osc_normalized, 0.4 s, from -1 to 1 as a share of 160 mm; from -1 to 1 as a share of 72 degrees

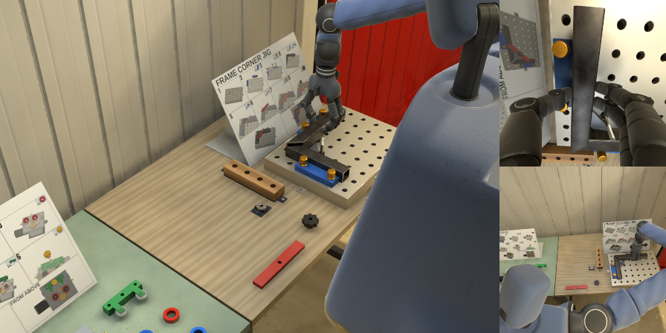R 675 -587 97, 0 3 -100, -100 -2 0, 34, tips 0 -28 175, 15 28 178, -15 28 178. Base. Camera -215 821 1238, 50 -60 -63, -76 -64 0

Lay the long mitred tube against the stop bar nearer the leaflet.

[-0.003, 0.005, -0.061, 0.000, 0.000, 0.000, 0.75, 0.000, 0.000, 0.000, 0.000, 0.000, 0.000, 0.000, 0.000, 0.000, 0.000, 0.000, 0.000]
